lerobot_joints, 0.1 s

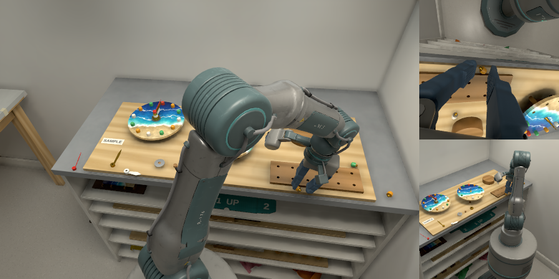R joints 45 16 113 10 60 -45, 365 -281 58, 1 21 -98, 10 97 21, 26. Torso joints 49. Base. Camera -201 -171 789, 68 19 -71, 21 -98 -5
{"j1.pos": 45.1, "j2.pos": 16.0, "j3.pos": 112.5, "j4.pos": 10.4, "j5.pos": 59.9, "j6.pos": -45.0, "grip.pos": 29, "t1.pos": 49.5, "forward.pos": 0.0, "left.pos": 0.0, "turn_left.pos": 0.0}

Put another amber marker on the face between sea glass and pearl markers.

{"j1.pos": 44.7, "j2.pos": 16.7, "j3.pos": 114.3, "j4.pos": 11.3, "j5.pos": 57.1, "j6.pos": -42.6, "grip.pos": 29, "t1.pos": 49.4, "forward.pos": 0.0, "left.pos": 0.0, "turn_left.pos": 0.0}
